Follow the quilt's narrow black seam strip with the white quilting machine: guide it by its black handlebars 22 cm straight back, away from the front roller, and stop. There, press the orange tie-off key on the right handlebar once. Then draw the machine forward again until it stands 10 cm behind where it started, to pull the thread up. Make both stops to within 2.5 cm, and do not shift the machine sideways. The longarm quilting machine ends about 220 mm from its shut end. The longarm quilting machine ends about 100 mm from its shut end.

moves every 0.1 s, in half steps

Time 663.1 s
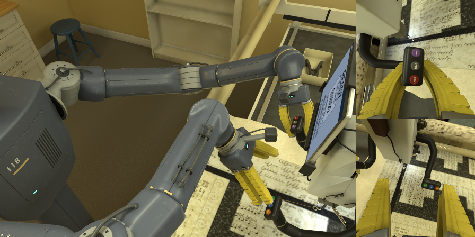C548 R551661337566572480470500404110e471608274 L591684390519572434414544524028e502672448

R511504497 L507504496
R503502500500500500500
hold
hold
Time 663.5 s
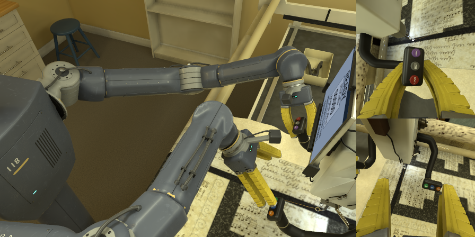C548 R552662337566572480470500404110e472609274 L592684390519573434414545524028e502671447

hold
hold
hold
hold
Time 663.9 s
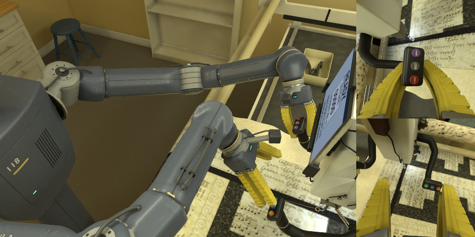C548 R552662337566572480470500404110e472609274 L592684390519573434414545524028e502671447

hold
hold
hold
hold
